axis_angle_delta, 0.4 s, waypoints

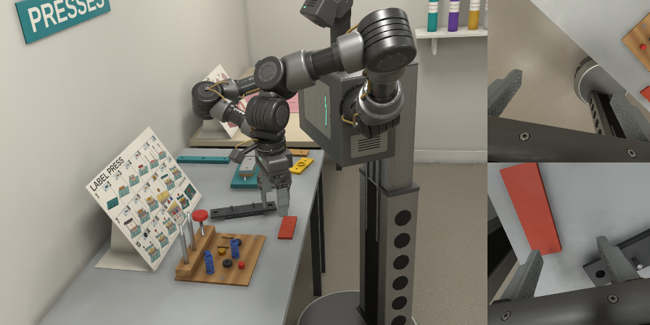R 271 -63 854, 1 0 -100, 89 -45 1, 67. L 414 434 1168, 0 0 -100, 0 -100 0, 110. Base. Camera 695 1442 1759, -19 -88 -43, -96 25 -9

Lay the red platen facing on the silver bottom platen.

right position: -1.8 5.3 -2.8; rotation: 0.09 0.17 -0.98 0.5
left position: 0.0 0.1 0.0; rotation: -0.97 -0.25 0.09 0.1
base: 0.0 0.0 0.0
